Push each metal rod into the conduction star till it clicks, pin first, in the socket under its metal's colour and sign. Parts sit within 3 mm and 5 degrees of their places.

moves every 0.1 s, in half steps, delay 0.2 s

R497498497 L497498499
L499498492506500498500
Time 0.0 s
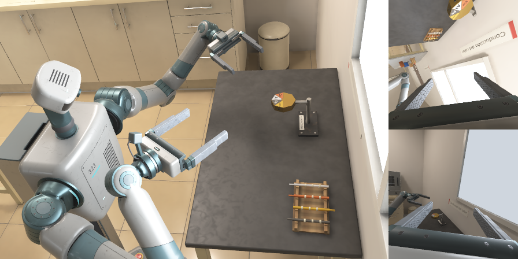C543 R482683449572507569569501427128e454746357 L518728575553507415584478550128e423780612

L502500482515500495500
L508502459534500488500
L517508434555500482500
L526512408578504474500
L532514388595510470500
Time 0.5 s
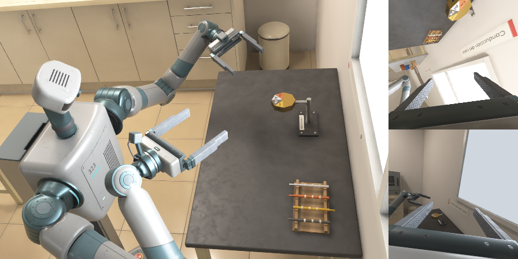C543 R482683448572507569569501427128e454746357 L520728572553514416583470548128e424777614

L528512401583510472500e543388542
L515506435555508482500e540434517
R496498499 L504502471e540494488
Le539526473
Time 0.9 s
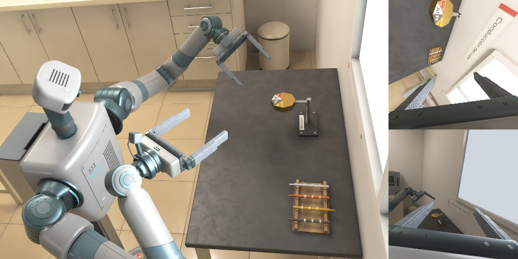C543 R482683448573507568569501427128e454746357 L525731556554542427577441523128e430761621

Le539536467
Le540536464
L500500489508502497460e551534458
L508512459531510491460e558498473
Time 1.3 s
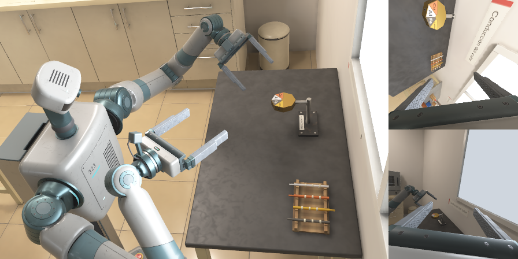C543 R482683449572507569569501427128e455746357 L525731554554546429576438519128e436765616

L520524427555518482460e563448492
L528544402575524477460e560416508
L529564394580530475460e566414500
L529584392580536475460e578440476
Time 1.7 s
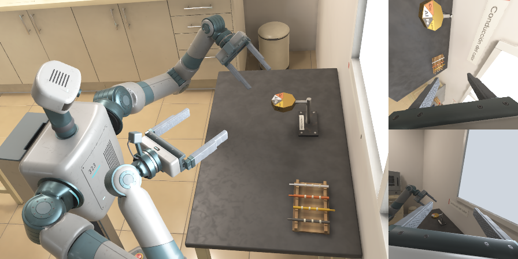C543 R482683449573507568569501427128e455746357 L527734547553555435573432503088e445761613

L530600389579542478466e595474446
L531608387575544479500e603494426
L531610387570546481500e602506412
L530606389566548482500
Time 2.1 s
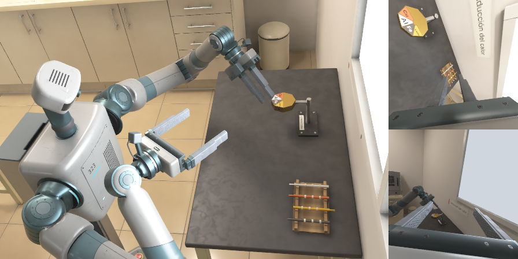C543 R481683448573507568569501427128e455746357 L533747530550573454561432459025e459754607

L529606387563550486500
L531608385561554486500
L535612379557556488500
L536612376555558488500
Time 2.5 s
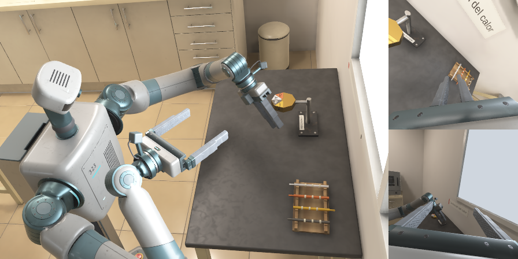C543 R482683448573507568569501427128e455745357 L538765513547583470539450423025e474757592

L538612376552560490500
L539608378547560489500
L536602387542556491500
L530590402533548492500
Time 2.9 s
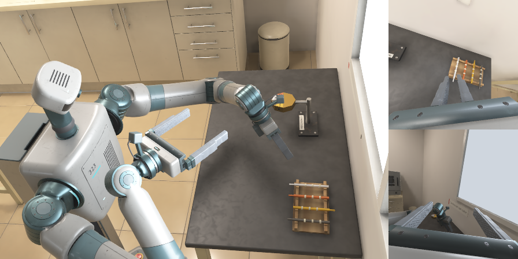C543 R482683448573507568569501427128e455745357 L545783493544588481508475404025e484762573

L521568429523536494500
L513546455513522495500
L506526476
hold
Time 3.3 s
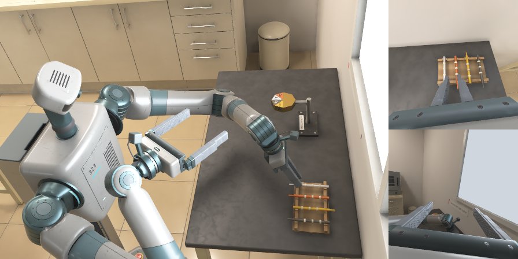C543 R482683448573507568569501427128e455745357 L550797478543589486482493402025e488764561

L499502496500502500500
hold
hold
hold
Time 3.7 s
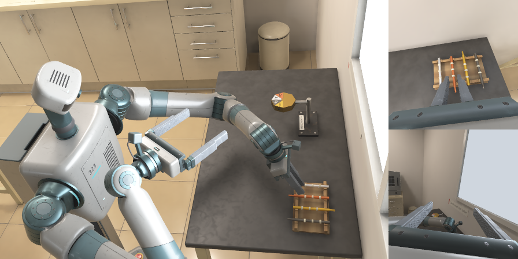C543 R482683448572507569569501427128e455745357 L550800476543589486479495402025e488765560

hold
hold
L496496499
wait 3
L502504499
L509514497
L519532493
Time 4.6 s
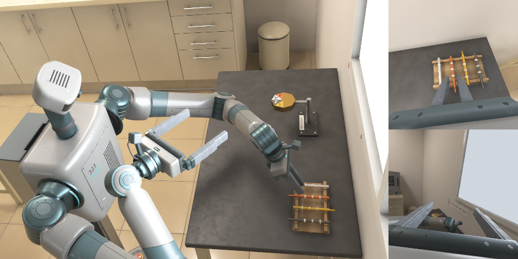C543 R482683448572507569569501427128e455745357 L550799476543589486479495402025e488765560

L527546492
L529552492499500498500
L527548492
L519538493
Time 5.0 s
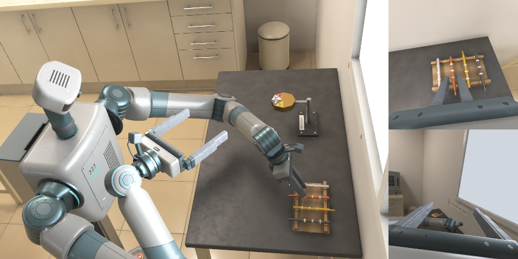C543 R482683448572507569569501427128e455745357 L553805475543589486479495402025e488767558

L511526496e501504491
L505514496
hold
hold
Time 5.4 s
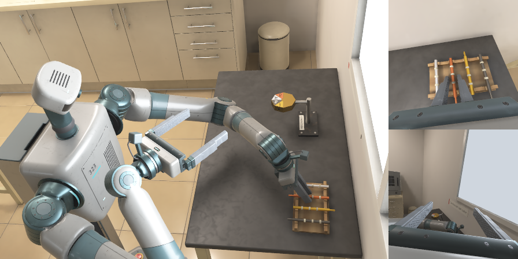C543 R482683448572507569569501427128e455745357 L557811474544589486479495402025e487769557

L498498501500500500475
hold
hold
hold
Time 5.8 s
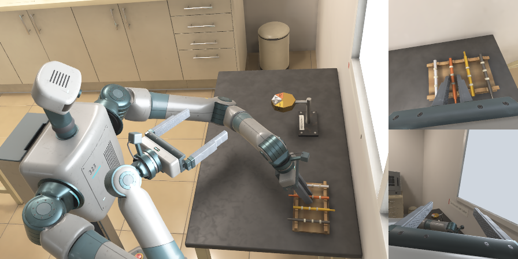C543 R482683448572507569569501427128e455745357 L557812474544589486479495402009e487768557

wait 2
L497484499
L498466501
L498434505500498500500
L497406514499494498500
L494382536497484497500
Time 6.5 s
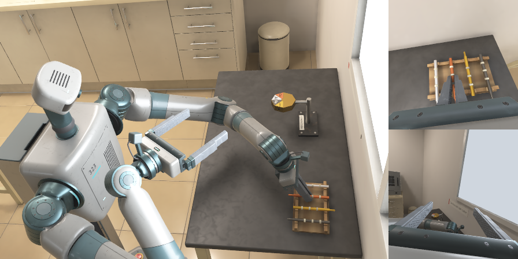C543 R482683448572507569569501427128e455745357 L557809474544589486479495402009e488767557

L492372560494474496500
L493372592494462494500
L490384614492454495500
L490402636489446493500e484462574
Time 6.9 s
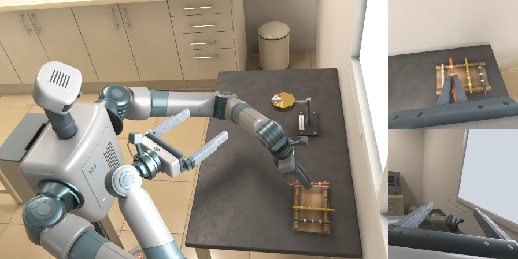C543 R482683448572507569569501427128e455745357 L557792480546588488488493401009e490760561

L486424650487440494500
L486450660487436492500
L485472663485434493500
L485486663485434493500
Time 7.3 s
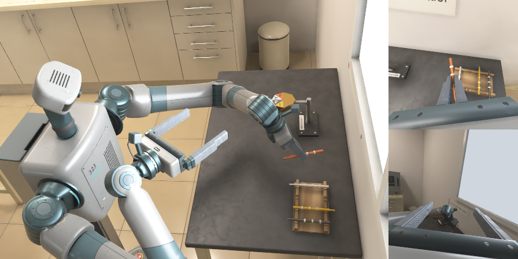C543 R482683448572507569569501427128e455745357 L555777501551586497517487402009e486755574

L483494664485434495500
L481496664485434495500e443494582
L481496664487434494500e441484583
L480496662487434494500e440462588
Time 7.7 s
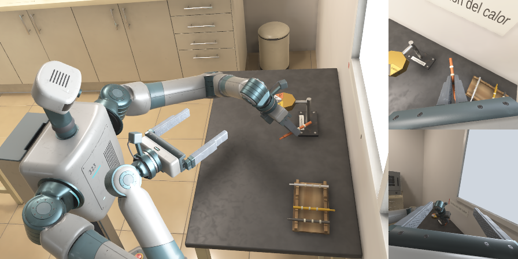C543 R482683448572507569569501427128e455745357 L553775528553584509550477416009e477755588

L480496662488434496500e442458581
L480496662488434496500e445460571
L478498661489434498500
L478498661492432496500
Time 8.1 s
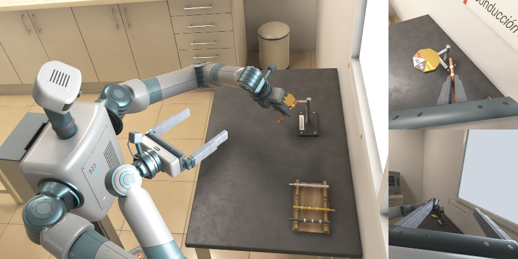C543 R482683449572507569569501427128e455745357 L551774554550584521575470441009e467750602

L476496662495432498500
L476498662497432497500
L474502658499432498500
L477520647501434497500
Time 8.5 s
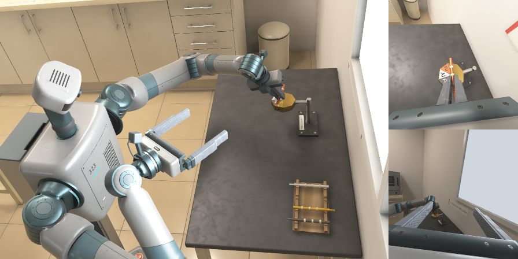C543 R482683449572507569569501427128e455746357 L548775580541585534591467474009e459746610

L479540629504438499500e484502510
L483556600504448499500e492508503
L488558568504460499500
L493546534504476499500
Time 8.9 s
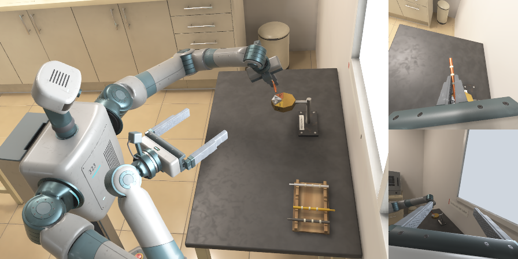C543 R482683449572507569569501427128e455746357 L545779603527585546594466508009e456745613

L498530511504486499500
L497514499
L498504494
L498498494500500500500
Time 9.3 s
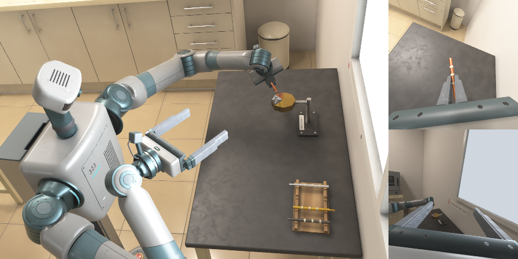C543 R482683449572507569569501427128e455746357 L544786610520584551592466521009e456747612

hold
hold
hold
hold
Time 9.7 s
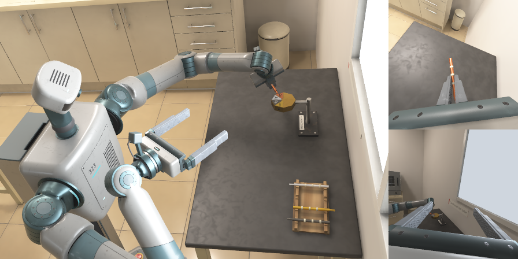C543 R482683449572507569569501427128e455746357 L544787609520584551592466521009e456748612

hold
hold
L497496497
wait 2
L498496494
L499496492
L500496489
L502496487
L503496484
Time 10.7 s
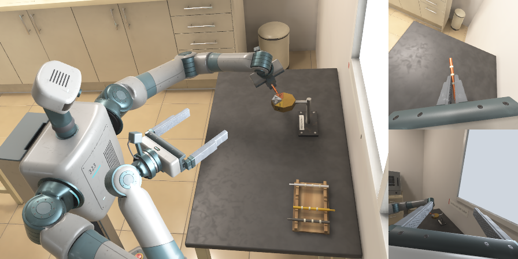C543 R482683449572507569569501427128e455746357 L544787608520584551592466521009e457748611

L502496482
L500496483
L499496485
L500496487
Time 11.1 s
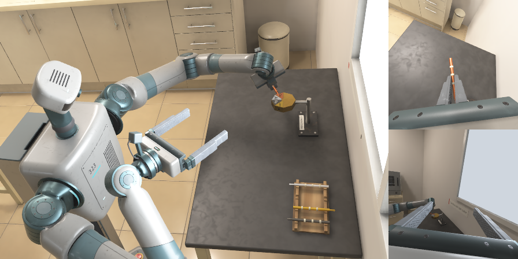C543 R482683448572507569569501427128e455746357 L545787606520584551592466521009e458749610

L500496489
hold
hold
hold
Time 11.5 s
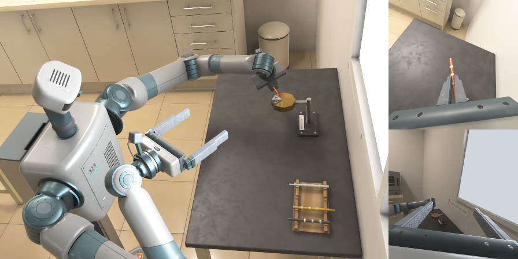C543 R482683449572507569569501427128e455746357 L545787604520584551592466521009e459750609

L497496497
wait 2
L498496490
L500496483
L502496476
